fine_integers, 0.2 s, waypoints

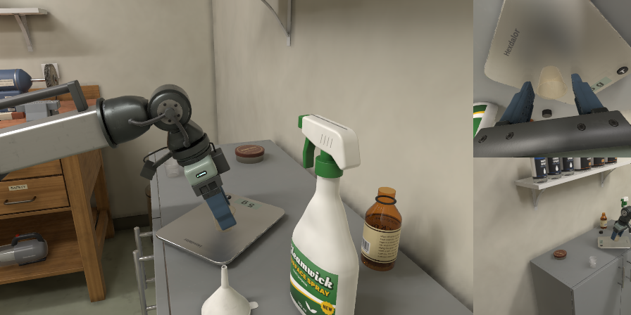R 898 -62 52, 37 -2 -93, 7 100 0, 60. Camera 787 -635 373, 22 91 -34, 97 -24 -2
89800,-6170,5247,964,27588,-115,6038

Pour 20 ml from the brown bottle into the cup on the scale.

89802,-6166,5253,965,27588,-111,6244
